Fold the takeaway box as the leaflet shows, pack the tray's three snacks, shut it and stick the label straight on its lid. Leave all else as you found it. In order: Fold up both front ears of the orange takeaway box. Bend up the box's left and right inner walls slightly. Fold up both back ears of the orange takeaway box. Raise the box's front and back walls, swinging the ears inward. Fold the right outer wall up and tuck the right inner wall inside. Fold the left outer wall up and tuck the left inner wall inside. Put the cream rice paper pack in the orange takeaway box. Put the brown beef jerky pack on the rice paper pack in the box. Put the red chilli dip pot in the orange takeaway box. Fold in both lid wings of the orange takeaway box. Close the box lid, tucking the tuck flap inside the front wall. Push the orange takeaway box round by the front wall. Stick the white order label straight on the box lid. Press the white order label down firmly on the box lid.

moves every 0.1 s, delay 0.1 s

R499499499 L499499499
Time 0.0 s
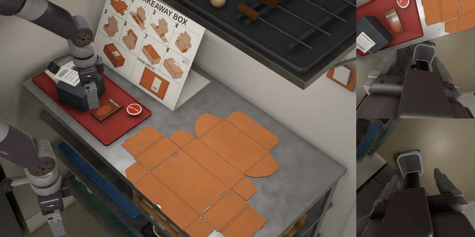C549 R425782421500600500526500404094e388669402 L435779519499600500526500404094e385678500

B502498502
B506491508
B512482517
B518474525
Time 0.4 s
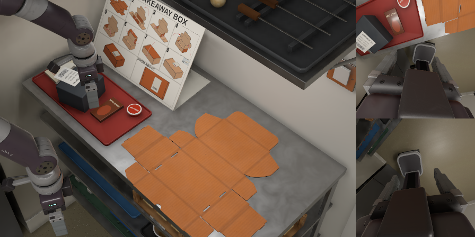C549 R428781421501600500529500404094e392669400 L436779519500600499529499404094e387678498

B523467532
B528461539
B532455544
R500500501 B535451548
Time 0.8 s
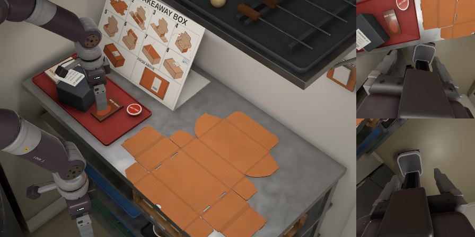C549 R446781418500600500540500408094e412669394 L442779516500600500540500408094e395678490

B537448551
B539447553
B539447553
B538448552
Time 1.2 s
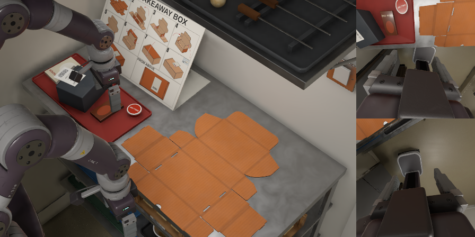C549 R470782418500600500554500416094e440669389 L451779514500600500554500416094e408678481

B536450550
B533454546
B529459540
B525465534
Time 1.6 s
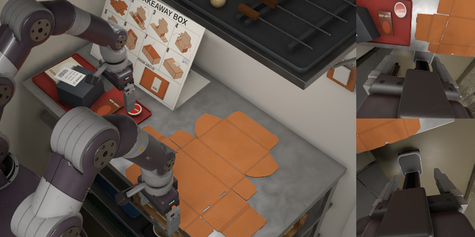C549 R491782422500600500565500424094e465669388 L458779514499600499565500424094e421678476

B520473527
B514481519
B507489511
hold
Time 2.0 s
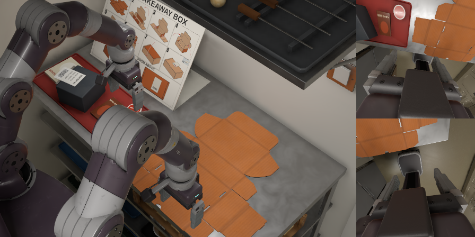C549 R501782424500600500570500429094e476669389 L462779515499600499570500429094e426678474

hold
hold
hold
hold
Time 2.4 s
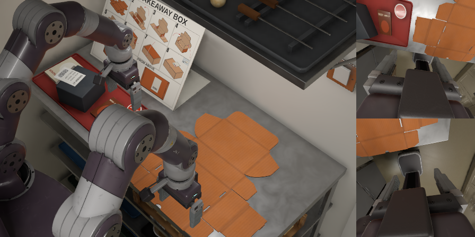C549 R499781424500600500570500429094e476669389 L461779515500600499570500429094e426678474

hold
L499499499
hold
hold
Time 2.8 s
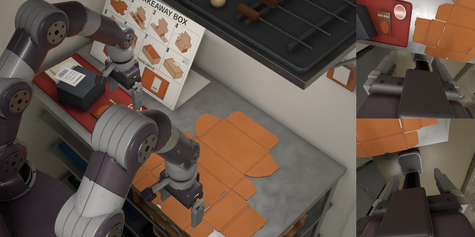C549 R500782424500600500570500429094e476669389 L461779515500600499570500429094e426678474

hold
R509517505501500501488 L502518486499500499488
R518534510502500502476 L503536472498500498477
R522540513502500502500 L504543468498500498500
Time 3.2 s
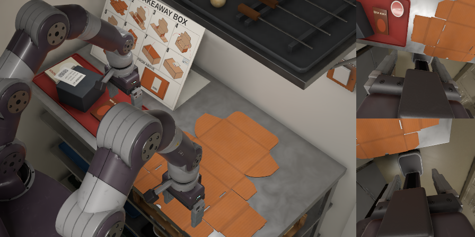C549 R504789427498600501570502429070e482674396 L461787509501600498570498429071e429680474

R521540513502500502488 L504542468499500498488
R520540512503500502500 L503542467499501497500
R519540511503501501492 L502541468498501497491
R517541510503501501500 L501543471498500497500
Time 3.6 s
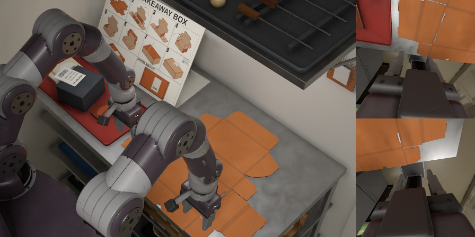C549 R513807433494600504569507428050e496688407 L463806495504600495569494428050e436688475

R514541508 L501544476
R508536504 L501538486499500499500
R502528501 L500530495
R499517500 L499518499
